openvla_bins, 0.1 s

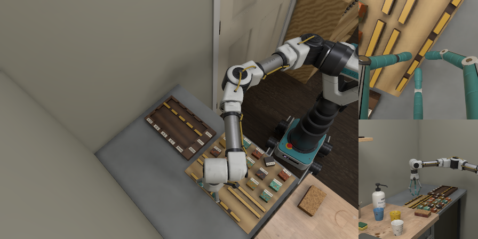R 140 296 1064, 9 45 89, -72 65 -26, 28, tips 0 -20 199, 18 11 200, -18 10 199. Base. Camera 1145, -11 -49 -87

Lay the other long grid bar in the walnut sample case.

129 130 128 126 129 129 40 128 128 128 128 128 128 128 128 128 128 128 128
